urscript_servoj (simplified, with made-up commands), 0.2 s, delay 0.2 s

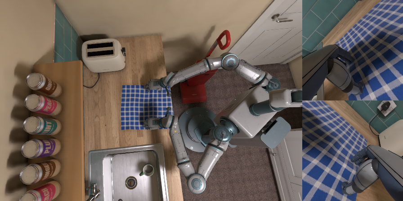R joints 107 -15 62 61 -67 -44 43, 552 261 186, 1 0 -100, 69 72 0, 63, tips 15 8 122, 21 85 123, 4 87 123, -13 85 119, -28 87 105. L joints 83 111 90 139 -103 -91 109, 386 422 185, 0 0 -100, -68 -73 0, 64, tips 15 -7 122, 21 -85 123, 4 -86 123, -13 -87 120, -28 -87 105. Torso joints 791. Camera 313 505 1358, 16 -15 -98, -68 -74 0
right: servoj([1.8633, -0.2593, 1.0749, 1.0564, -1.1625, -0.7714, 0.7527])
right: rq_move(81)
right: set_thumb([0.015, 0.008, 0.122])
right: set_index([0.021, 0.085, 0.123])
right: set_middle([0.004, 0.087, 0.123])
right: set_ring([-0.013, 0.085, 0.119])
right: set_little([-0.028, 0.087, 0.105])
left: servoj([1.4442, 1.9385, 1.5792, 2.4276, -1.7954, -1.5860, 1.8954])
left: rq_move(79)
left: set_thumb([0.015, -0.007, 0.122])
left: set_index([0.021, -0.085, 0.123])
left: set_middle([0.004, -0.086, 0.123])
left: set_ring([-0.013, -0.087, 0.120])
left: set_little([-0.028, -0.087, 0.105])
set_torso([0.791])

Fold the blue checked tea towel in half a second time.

right: servoj([1.8578, -0.2630, 1.0756, 1.0475, -1.1608, -0.7729, 0.7478])
right: rq_move(113)
right: set_thumb([0.015, 0.012, 0.122])
right: set_index([0.021, 0.076, 0.123])
right: set_middle([0.004, 0.080, 0.123])
right: set_ring([-0.013, 0.077, 0.119])
left: servoj([1.4406, 1.9370, 1.5721, 2.4264, -1.8109, -1.5793, 1.8980])
left: rq_move(110)
left: set_thumb([0.015, -0.011, 0.122])
left: set_index([0.021, -0.076, 0.123])
left: set_middle([0.004, -0.079, 0.123])
left: set_ring([-0.013, -0.081, 0.120])
